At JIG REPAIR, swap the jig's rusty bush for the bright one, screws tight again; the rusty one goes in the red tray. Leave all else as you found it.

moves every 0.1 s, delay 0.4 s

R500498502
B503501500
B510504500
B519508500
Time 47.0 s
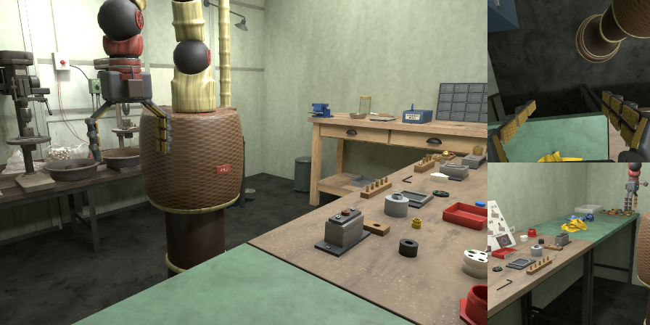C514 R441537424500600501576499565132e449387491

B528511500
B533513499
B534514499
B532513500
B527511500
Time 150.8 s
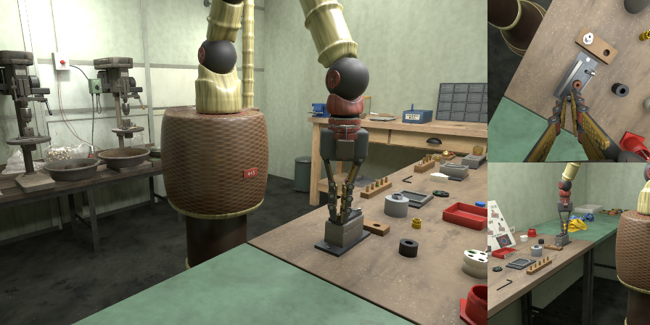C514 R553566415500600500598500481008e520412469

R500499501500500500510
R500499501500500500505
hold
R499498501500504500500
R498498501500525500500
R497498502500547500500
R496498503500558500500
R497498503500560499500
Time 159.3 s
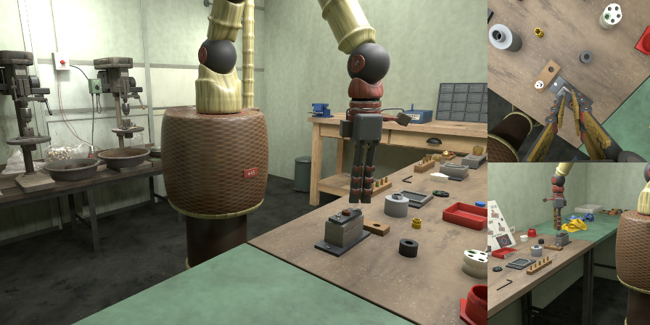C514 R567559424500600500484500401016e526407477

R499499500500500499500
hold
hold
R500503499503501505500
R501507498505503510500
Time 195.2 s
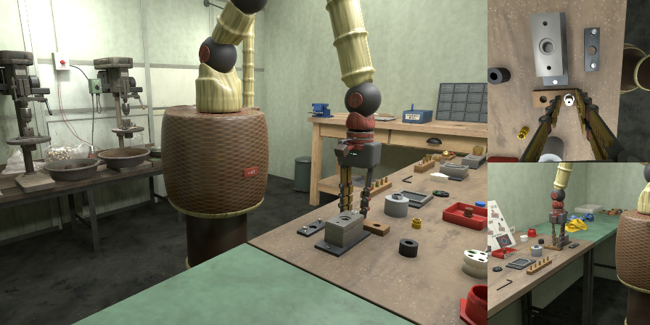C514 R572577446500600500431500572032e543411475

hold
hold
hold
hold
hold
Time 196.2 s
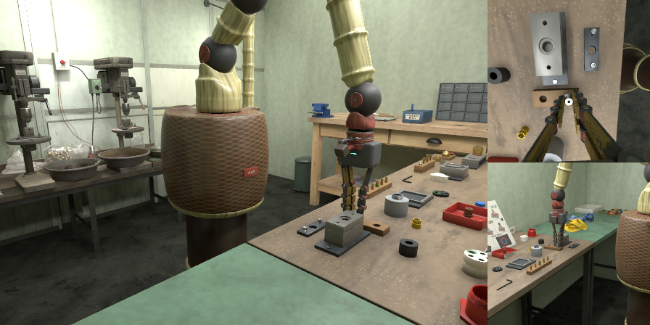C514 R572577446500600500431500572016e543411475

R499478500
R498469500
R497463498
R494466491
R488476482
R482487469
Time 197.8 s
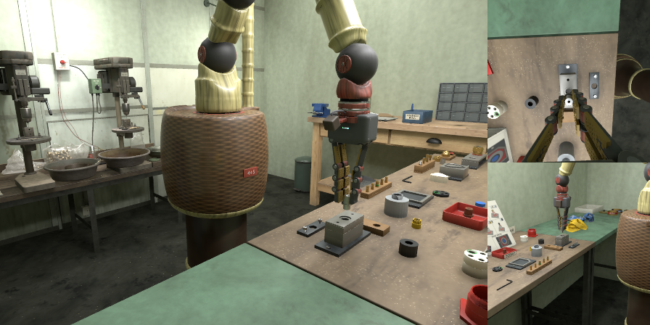C514 R559559423500600501431500572016e526402470

hold
R499500502
R500502502
R500503501
R499503500
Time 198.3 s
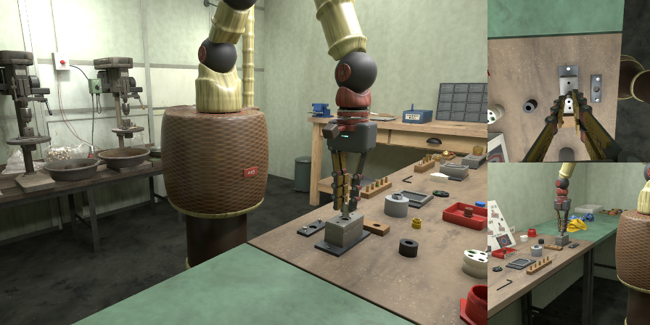C514 R559563422500600500431500572016e527404468

R499504501
R499504501
R499504501
R499504501
R499504501
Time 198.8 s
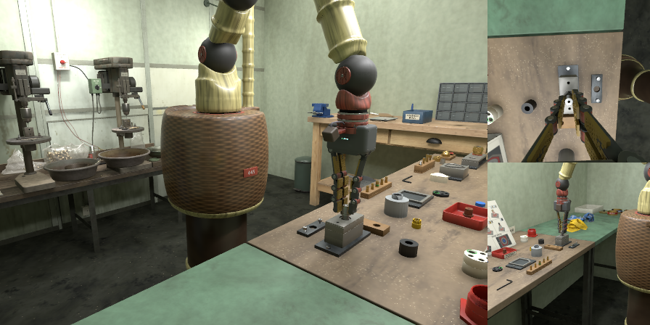C514 R559565422500600500431500572016e528406467

R499505501
R499506501
R499505501
R499506501
hold
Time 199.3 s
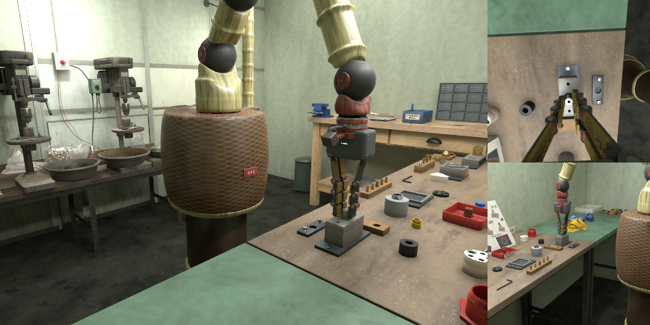C514 R559567422500600500431500572016e529408466

hold
R499503501
R499501501
R499499501
R499497501
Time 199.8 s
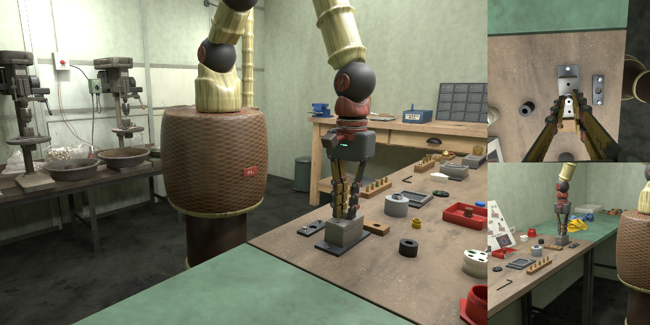C514 R559568422500600500431500572016e529408466

R499496501
hold
hold
R499497501
R499499501500500500510
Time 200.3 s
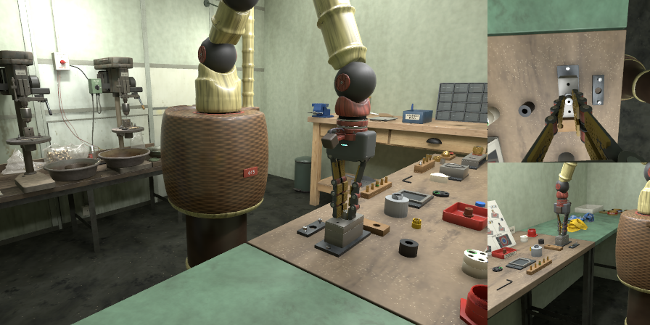C514 R559568422500600500431500572016e529408466

hold
hold
hold
hold
hold
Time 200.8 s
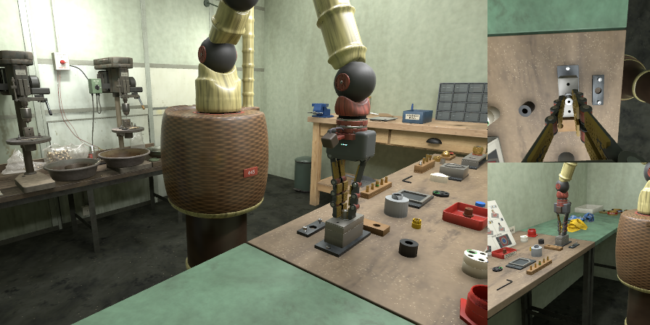C514 R559567422500600500431500572016e529407466

R499497500500500500520
R499490500
R499483501
R495480505
R490483512
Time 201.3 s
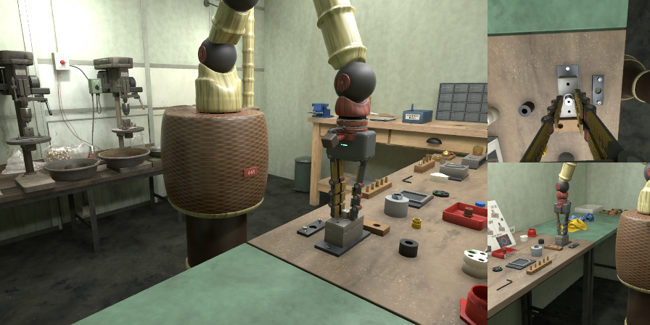C514 R559568423500600500431500572027e529408466

R483490521
R478497527
R476503529
R477507527
R483516520
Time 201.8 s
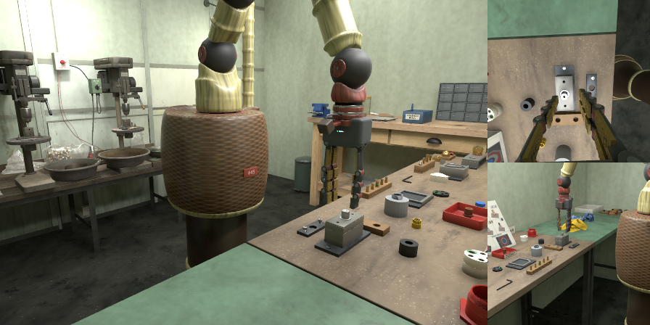C514 R556560426500600500431500572046e526402470

R490524511500500500500
R496524505
R499517501
R499507501
hold
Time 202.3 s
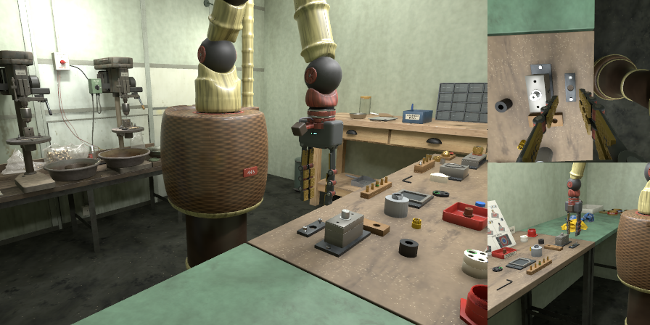C514 R546565439500600500431500572046e523399473

R499498501
hold
hold
hold
hold
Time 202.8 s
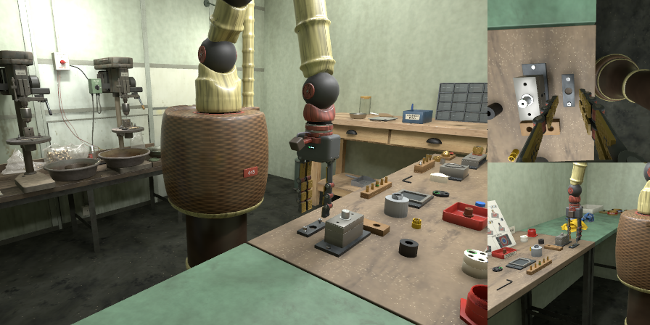C514 R545572439500600500431500572046e525404469

R500498500
hold
hold
R499499500
hold
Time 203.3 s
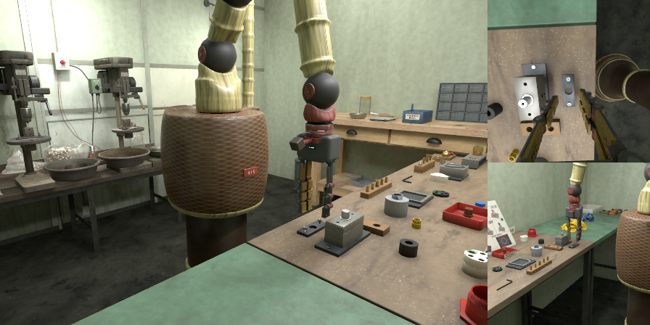C514 R546572439500600500431500572046e525404469

R497502499
R495509497
R494514497
R495515498
R497512499
R499509500
R500506501
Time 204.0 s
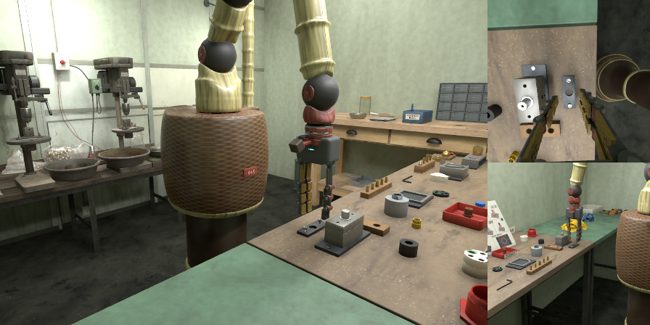C514 R545575438500600500431500572046e526408466

R499505501
R499504501
hold
hold
R499498501500500500476
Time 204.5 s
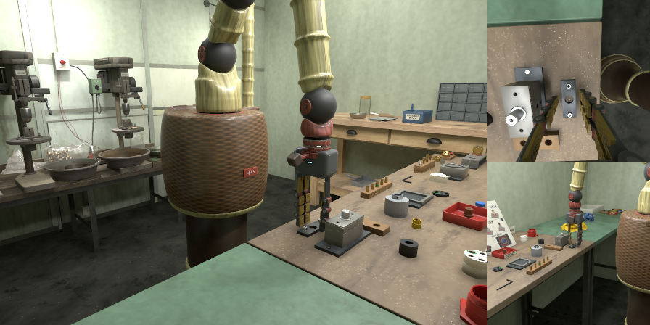C514 R544581437500600500431500572046e527412464

hold
hold
hold
hold
hold
hold
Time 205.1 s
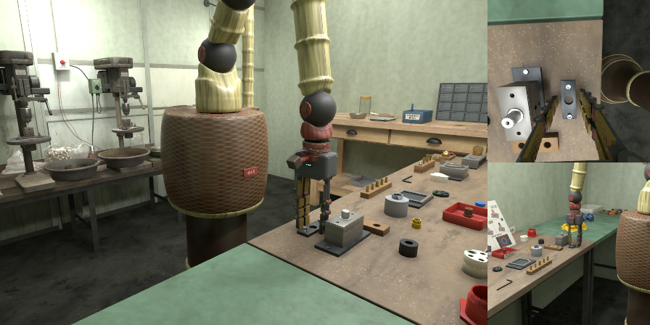C514 R544582437500600500431500572046e527413463

hold
hold
hold
hold
hold
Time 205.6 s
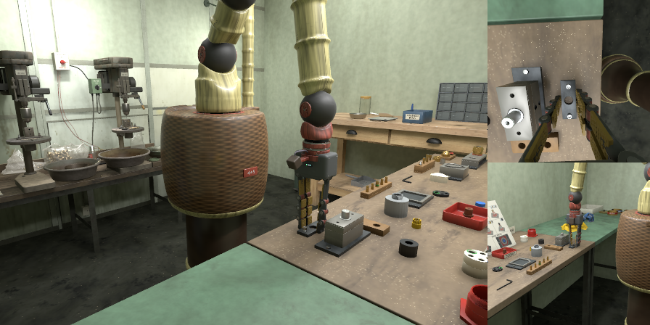C514 R544582437500600500431500572032e527413463

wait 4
R499494501
R499489501
R499483501
R499477501
R499467500
R500459499
R503458496
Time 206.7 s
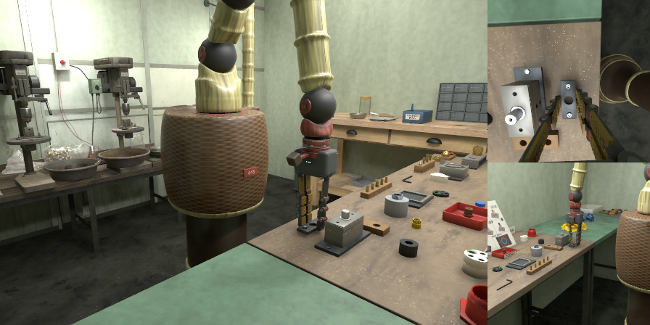C514 R544580438500600500431500572032e527411464

R507464493
R515476484
R523487476
R526495473
R525499475
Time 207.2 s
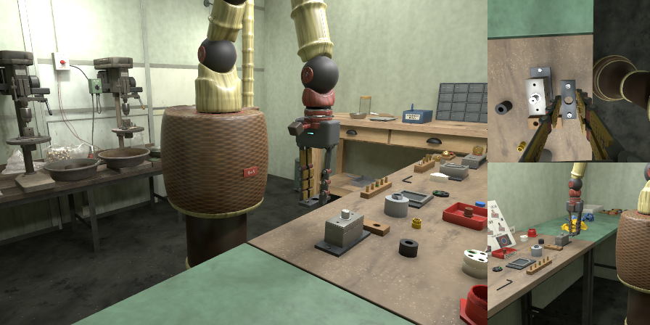C514 R545562437500600500431500572032e521398473

R517503483
R510506490
R503508496
R500510499
R499506500
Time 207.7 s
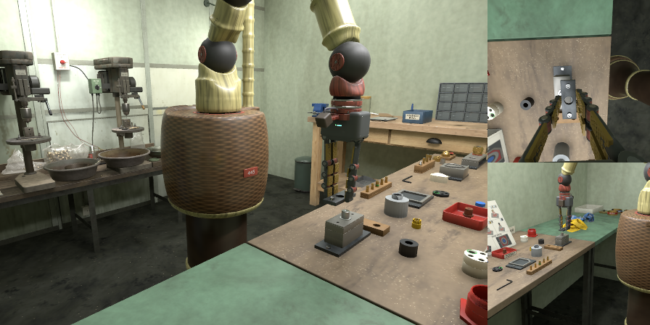C514 R557558424499600501431499572032e524400472

hold
hold
hold
R499499500
R500501500
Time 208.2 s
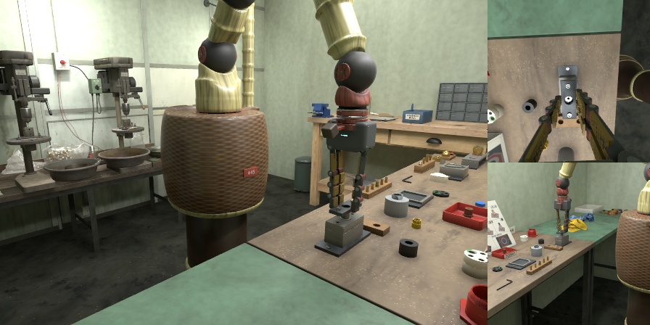C514 R559563422500600500431500572032e527404469

R500502500
R499503501
R499503501
R499504501
R499503500
R499504501
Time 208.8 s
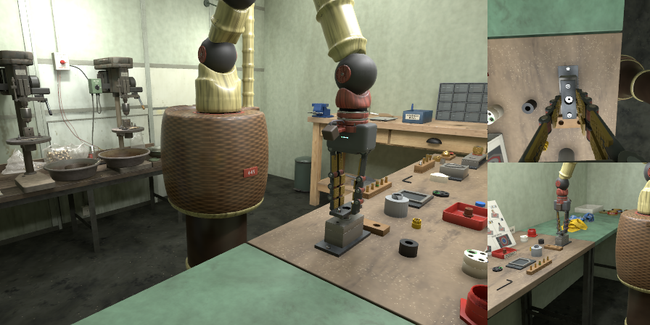C514 R559564422500600500431500572032e527405468

R499504501
R499504501
hold
hold
hold
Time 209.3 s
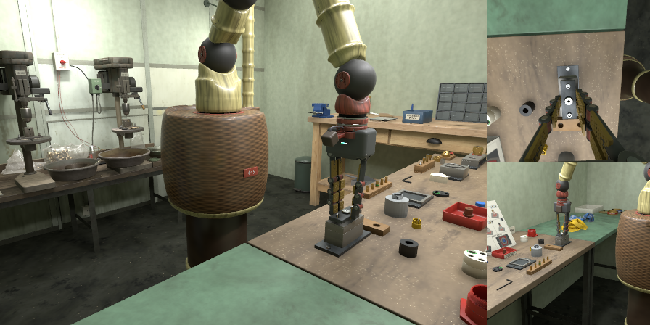C514 R559567422500600500431500572032e528408467

R499499501500500500510
R499499501500500500508
hold
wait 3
R499497500500499500500
R499491500500495500500
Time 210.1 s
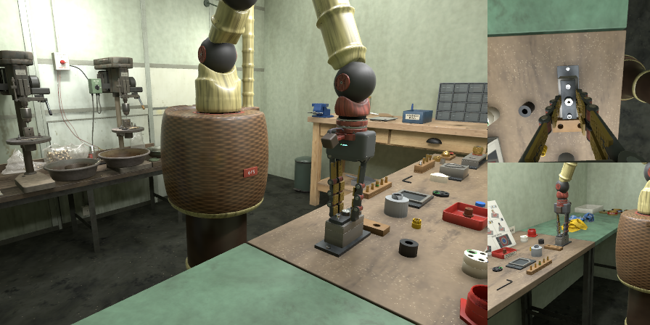C514 R559568422500600500431500572032e528408466

R500485500500490499500
R501482503500486500500
R503484506500484500475
R509491512500481500500
R514498517500480500500
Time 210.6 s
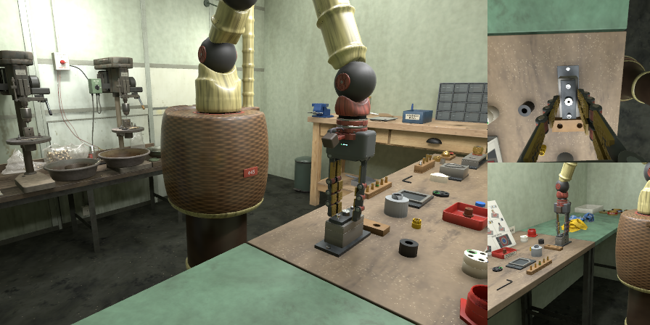C514 R559567422500600500428500570040e528407467

R514502516500484500500
R510504511500489500500
R503506506500494500500
R499507502
R498506501
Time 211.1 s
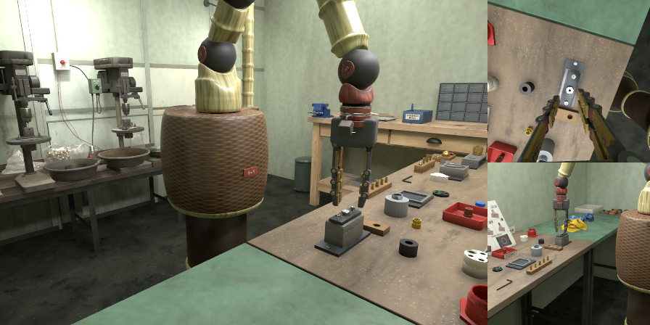C514 R563562428500600500409500542039e530403472

R499505500500500499500
hold
hold
hold
hold
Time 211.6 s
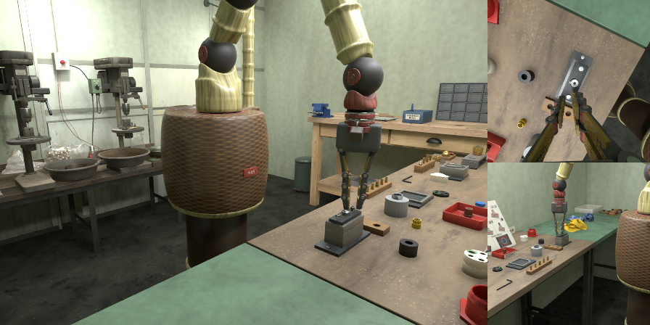C514 R565566430500600500406500535015e532406471

R499499501500500500492
hold
hold
hold
hold
R499498500
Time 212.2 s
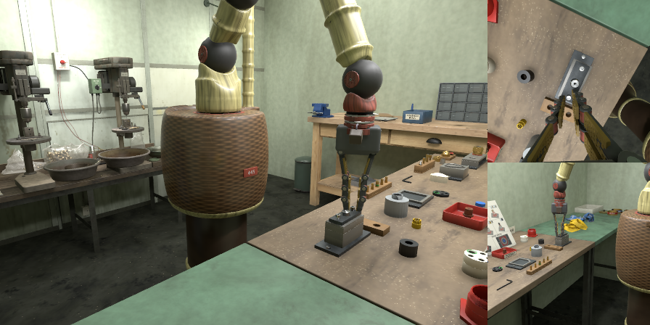C514 R565566430500600500406500534015e532406471

hold
R499498500500500500497
hold
hold
R499498500500501500500
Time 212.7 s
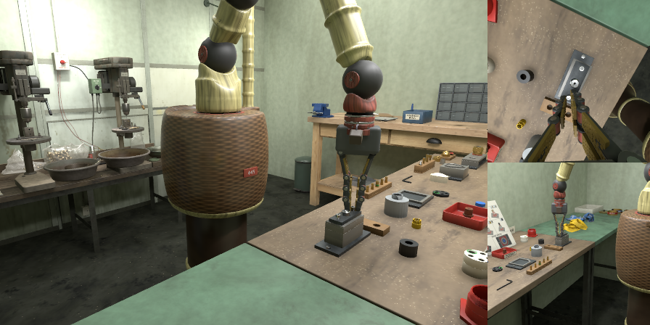C514 R565566430500600500406500535009e532406471

R499498500500502500500
R499498500500507499500
R500499499500526499500
R501499498500545500500
R501499498500555500500
R501498497500557499500
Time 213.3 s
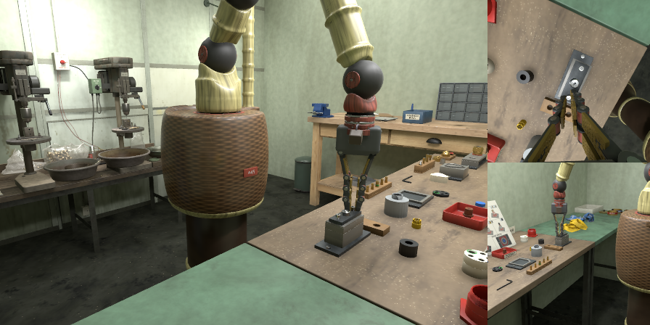C514 R565566430500600500407500536009e532406471

R500498497500557499500
R499498497500557500500
R498498497500558500500
R498498497500558499500
R497498497500557499500
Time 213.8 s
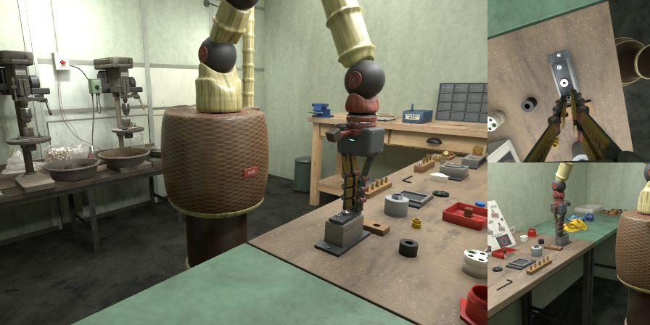C514 R566566429500600500458500591009e532407471

R497498498500556499500
R496498498500550500500
R497498499500541500505
R497498500500525500500
R498498500500507500500
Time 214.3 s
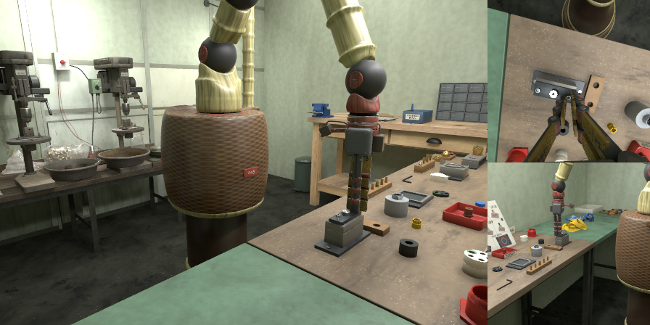C514 R566566427500600500559500581009e532407470

R500497501500478500500
R501497502500453500500
R501497503499442500500
R501498503499440500500
R500499504500439501500
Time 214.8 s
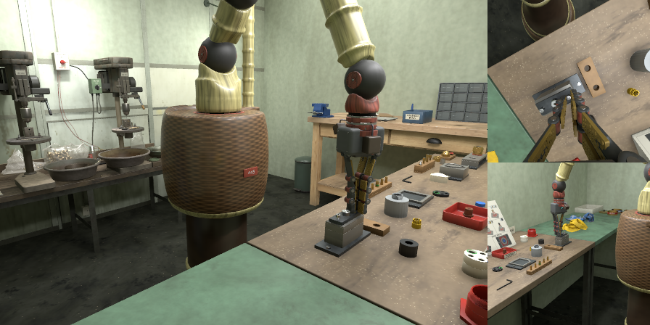C514 R565566427500600500594500534009e531408470

R500499504500439501500
R499499504500440500500
R498498504500440500500
R497498503500440500500
R497498502500440500493
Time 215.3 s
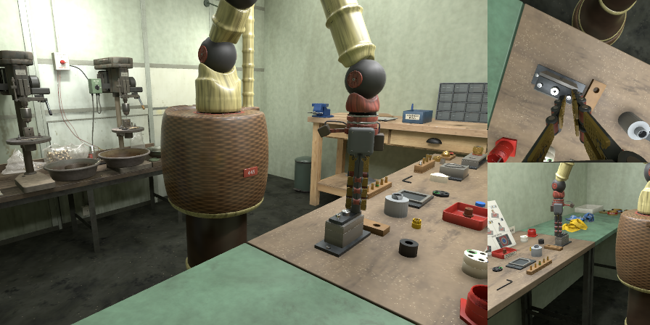C514 R566566428500600500511500599014e532407471

R496499502500445500500
R496498502499453500500
R497498501500470500500
R499498500500491500500
R500499500500522500500
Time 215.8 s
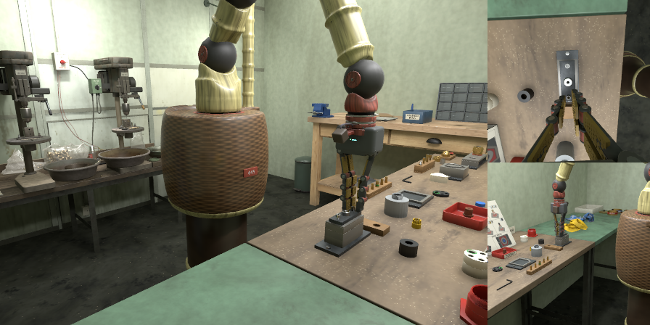C514 R566566429500600500423500564014e532407472

R501499499500547500500
R502499498500558500497
R501499498500560499500
R501498497500561499500
R500498497500561499500
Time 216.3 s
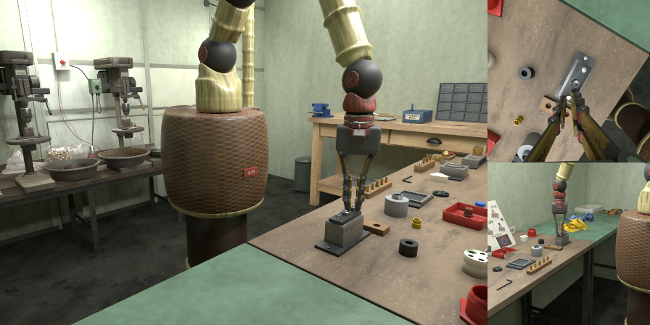C514 R566566430500600500410500544009e532407472

R499498497500560500500
R498498497500560499500
R498498497500560499500
R497498497500560499500
R497498498500555500500
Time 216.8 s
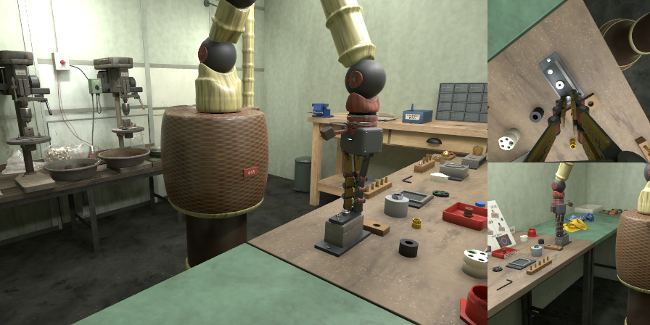C514 R566566428500600500489500599009e532407472

R497498498500547500505
R497498499500530500500
R498498500500509500500
R500498501500478500500
R501498501499453500500
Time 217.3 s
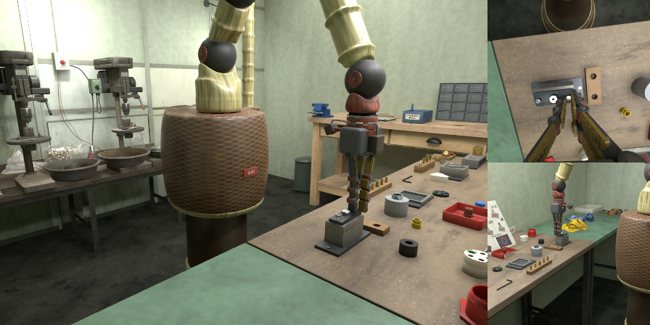C514 R566566427500600500582500557009e531408471

R501498502499442500500
R501499504500440500500
R500499504500439500500
R500498504500439500500
R499498504500440500500
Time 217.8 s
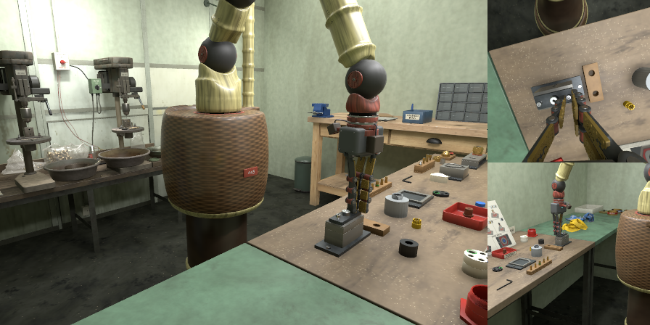C514 R566566427500600500578500563014e531408471

R498498504500440500500
R497499503499439500500
R497498503499440500493
R496498503500444501500
R496499502500451501500
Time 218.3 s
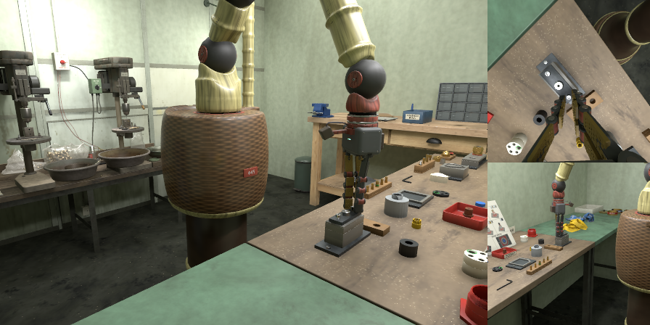C514 R566566428500600500478500598014e531408472

R497499501500470500500
hold
hold
R499498500500500500500
R499498500500500500496
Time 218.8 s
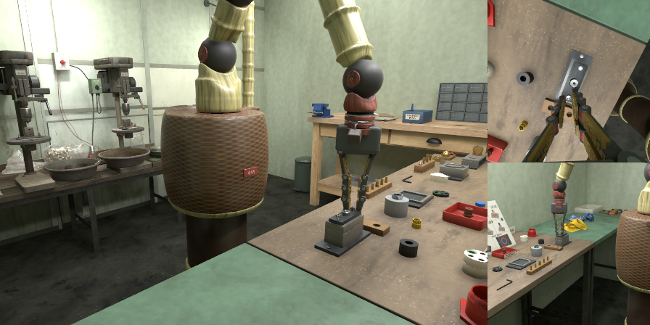C514 R565566430500600500405500531013e531407473

hold
hold
R500498500500525500500
R501498499500549500500
R502498498500559499500
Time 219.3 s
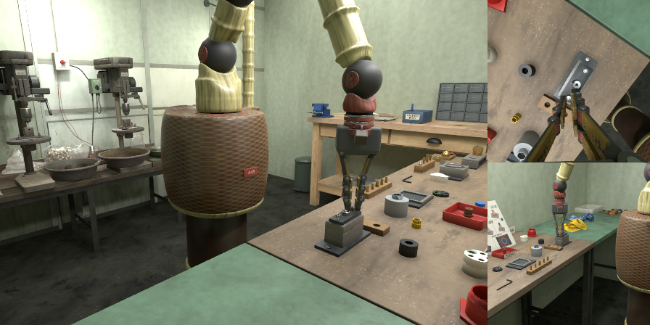C514 R565566430500600500402500522009e531407473

R501498498500560499500
R501498497500561499500
R500498497500560500500
R499498497500560500500
R498498497500560499500
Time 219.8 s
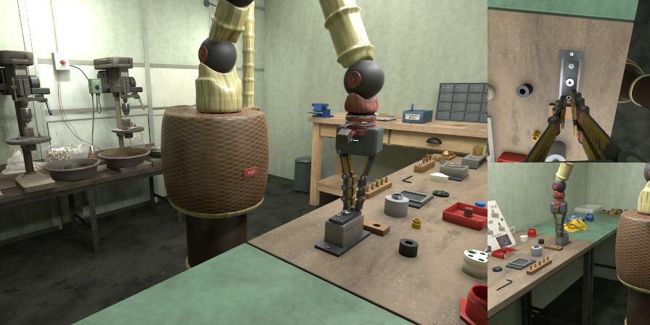C514 R566566429500600500429500571009e531408473

R498498497500561499500
R497498497500560500500
R497498498500555500500
R497498499500547500510
R497498499500529500505
